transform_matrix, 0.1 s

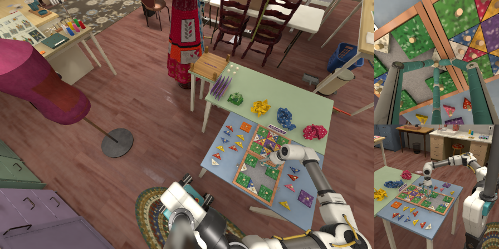R 598 -226 40, 0 0 -100, 69 -73 0, 14, tips 0 -14 199, 11 6 199, -11 6 199. Base. Camera 89 35 1036, 33 32 -89, 68 -73 -1
matrix: 0.728 0.685 0.002 0.598 0.685 -0.728 0.000 -0.226 0.001 0.002 -1.000 0.040; gripper: 0.014; thumb: 0.000 -0.014 0.199; index: 0.011 0.006 0.199; middle: -0.011 0.006 0.199
base: 0.000 0.000 0.000

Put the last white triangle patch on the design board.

matrix: 0.728 0.685 0.002 0.584 0.685 -0.728 0.000 -0.210 0.001 0.002 -1.000 0.060; gripper: 0.033; thumb: 0.000 -0.025 0.199; index: 0.021 0.012 0.199; middle: -0.021 0.012 0.199
